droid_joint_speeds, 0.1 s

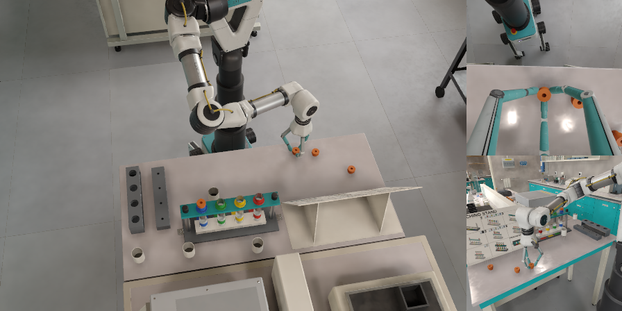R joints 68 14 -101 107 64 -82 52, 427 92 25, 0 0 -100, 70 71 0, 24, tips 0 -20 199, 17 9 199, -15 8 199. Torso joints 491. Base. Camera 1296 -630 1624, -50 25 -83, 44 90 1

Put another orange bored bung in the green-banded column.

[0.26, 0.30, 0.17, 0.36, 0.27, -0.15, -0.04, 0.95, 0.000, 0.000, 0.000, 0.000, 0.000, 0.000, 0.000, 0.000, 0.000, -0.001, 0.000, 0.000, 0.00]
